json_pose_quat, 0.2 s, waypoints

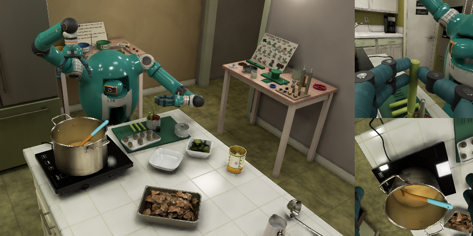R 442 -309 422, 11 -3 -99, 18 98 0, 126, tips 0 -75 146, 12 74 147, -12 74 147. L 433 144 202, -42 -91 2, -91 42 0, 7, tips 0 12 145, 12 -12 147, -12 -12 146. Base. Camera 2062 -615 1115, -76 42 -50, 45 89 6
{"right": {"position": [0.442, -0.309, 0.422], "rotation": [0.057, 0.091, 0.994, -0.008], "gripper": 0.126, "thumb": [0.000, -0.075, 0.146], "index": [0.012, 0.074, 0.147], "middle": [-0.012, 0.074, 0.147]}, "left": {"position": [0.433, 0.144, 0.202], "rotation": [0.602, 0.378, -0.591, 0.382], "gripper": 0.007, "thumb": [0.000, 0.012, 0.145], "index": [0.012, -0.012, 0.147], "middle": [-0.012, -0.012, 0.146]}, "base": [0.000, 0.000, 0.000]}

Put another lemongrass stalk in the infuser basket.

{"left": {"position": [0.433, 0.143, 0.171], "rotation": [0.603, 0.379, -0.590, 0.381], "gripper": 0.000, "thumb": [0.000, 0.004, 0.141], "index": [0.012, -0.005, 0.144], "middle": [-0.012, -0.006, 0.144]}}
